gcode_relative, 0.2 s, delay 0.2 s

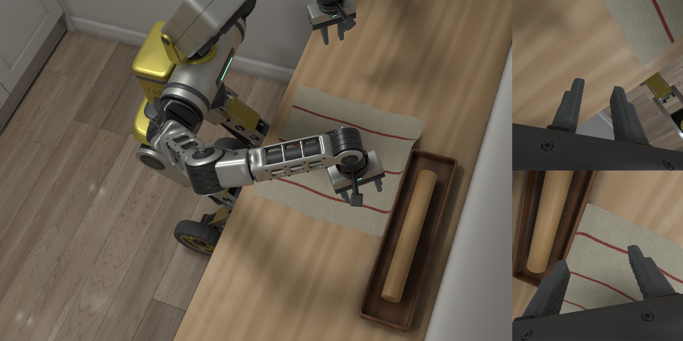R 544 -236 185, 14 5 -99, -80 -58 -14, 64. L 342 175 174, 1 0 -100, -82 -58 0, 30. Base. Camera 740 -877 1551, -29 40 -87, 92 36 -14

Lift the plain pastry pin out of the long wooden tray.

T1 G91 G1 X29.6 Y-0.3 Z-21.7 A1.2 B-0.9 C-7.5 S63.9
T2 G91 G1 X-10.5 Y7.5 Z-17.8 A0.0 B-0.2 C-7.7 S29.9
